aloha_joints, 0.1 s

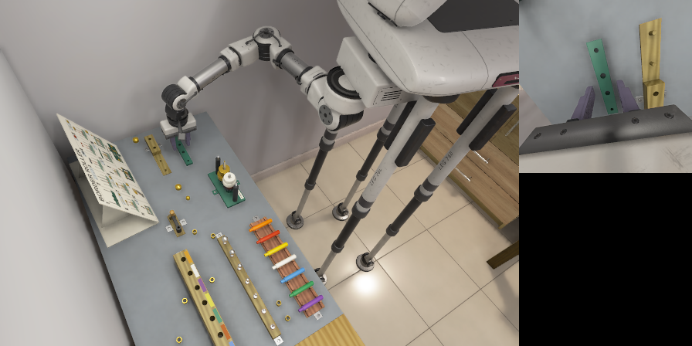R joints 76 91 -101 102 -91 79 -76, 691 -219 34, 0 0 -100, 98 21 0, 41. Torso joints 579. Base. Camera 761 652 1056, -25 -54 -81, -95 29 10
[1.333, 1.589, -1.770, 1.786, -1.594, 1.371, -1.332, 0.37, 0.579, 0.000, 0.000, 0.000]

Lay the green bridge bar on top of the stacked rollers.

[1.329, 1.571, -1.793, 1.778, -1.616, 1.353, -1.331, 0.37, 0.579, 0.000, 0.000, 0.000]
